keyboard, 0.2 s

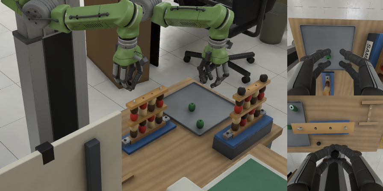R -32 821 1261, 0 100 0, -73 0 -68, 0, tips 19 -5 146, 18 4 147, -18 3 146, -18 -7 146. L 275 888 1401, 0 100 0, 68 0 -74, 22, tips 19 19 147, 18 -19 146, -18 -19 147, -18 19 146. Base. Camera 1019, 1 57 82, 100 -3 0

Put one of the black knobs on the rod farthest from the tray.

R> d6 r17 s17 q16 L> x1
